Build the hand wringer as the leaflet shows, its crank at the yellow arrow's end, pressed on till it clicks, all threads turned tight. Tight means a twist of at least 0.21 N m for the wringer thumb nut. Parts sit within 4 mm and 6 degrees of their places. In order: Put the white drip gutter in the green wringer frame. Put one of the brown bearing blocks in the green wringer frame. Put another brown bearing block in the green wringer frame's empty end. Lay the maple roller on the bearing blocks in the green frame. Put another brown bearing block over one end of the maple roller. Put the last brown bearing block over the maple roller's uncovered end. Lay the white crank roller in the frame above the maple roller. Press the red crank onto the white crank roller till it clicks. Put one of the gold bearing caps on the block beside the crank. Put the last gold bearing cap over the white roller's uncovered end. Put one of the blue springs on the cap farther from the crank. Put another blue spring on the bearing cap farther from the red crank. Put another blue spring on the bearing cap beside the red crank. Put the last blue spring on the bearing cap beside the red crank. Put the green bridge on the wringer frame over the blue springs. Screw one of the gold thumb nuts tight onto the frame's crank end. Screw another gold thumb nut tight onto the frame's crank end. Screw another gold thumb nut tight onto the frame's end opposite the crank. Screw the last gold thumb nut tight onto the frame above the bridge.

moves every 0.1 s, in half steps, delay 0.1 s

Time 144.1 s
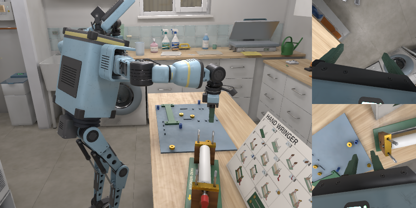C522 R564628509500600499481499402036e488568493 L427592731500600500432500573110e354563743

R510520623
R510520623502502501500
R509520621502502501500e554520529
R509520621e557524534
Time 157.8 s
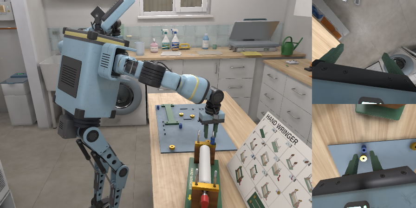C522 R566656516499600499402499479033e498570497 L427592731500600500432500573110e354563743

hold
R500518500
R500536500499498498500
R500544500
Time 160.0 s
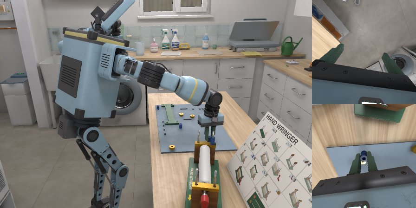C522 R565656514500600499402500479018e496570496 L427592731500600500432500573110e354563743

R462400440502508501500e434476476
R461400439502508501500e437478481
R462404442499506502500e444478485
R462410442499506502500e451478489
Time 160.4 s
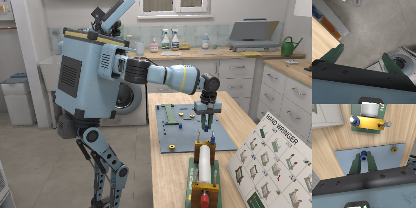C522 R558634501500600499401500484018e482565491 L426592731500600500432500573110e354564743

R462438440500508500500e455482492
R462468440500508500500e460490493
R473496453500506500500
R485514473
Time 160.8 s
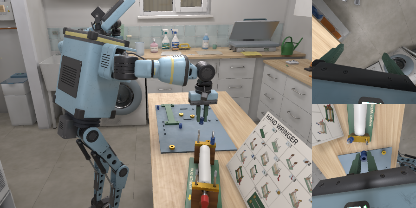C522 R549620488499600499401499490018e472561489 L427592731500600500432500573110e354563743

R494514490
R499504498
hold
hold
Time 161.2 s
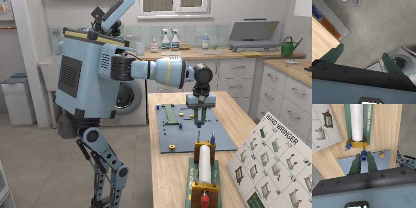C522 R547622485499600499400499491018e470561488 L427592731500600500432500573110e354563743

R500502500
R500506500
R500510500499502502500
R500512500
R500512500498500499500
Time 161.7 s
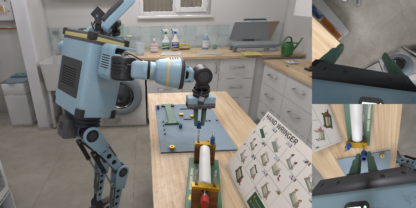C522 R547623485499600499400499491018e471561488 L427592731500600500432500573110e354563743

R500510500
R500510500
R500512500
R500512500
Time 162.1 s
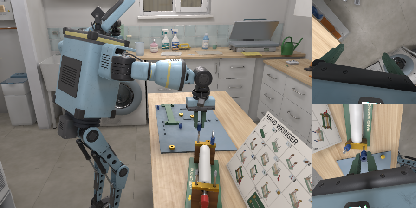C522 R547626485499600498400499492018e471562488 L427592731500600500432500573110e354563743

R500512500
R502510501
R502510501
R500512500
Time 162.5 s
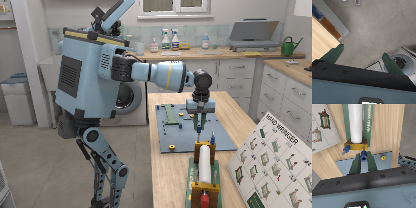C522 R547628485499600498400499491018e471562488 L427592731500600500432500573110e354563743

R498512499
R500512500
R500510500
R500510500
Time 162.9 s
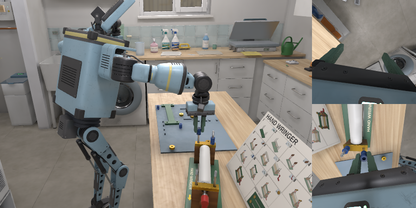C522 R547631485499600498400499491018e471563488 L427592731500600500432500573110e354563743

R500508500
hold
hold
R500518500e501512498
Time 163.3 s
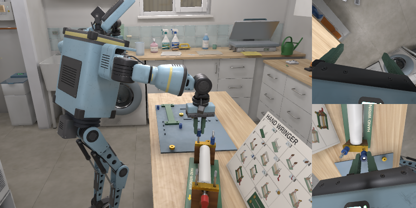C522 R547632485499600498400499491018e472563488 L427592731500600500432500573110e354563743

R500536500
R500542500
R500536500
R500520500
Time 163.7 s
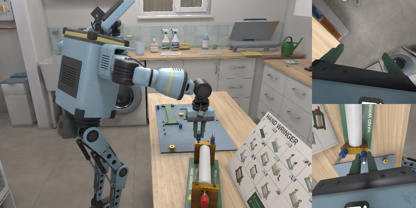C522 R547638485499600498400499491018e472565488 L427592731500600500432500573110e354563743

hold
hold
R500500500500500500513
hold
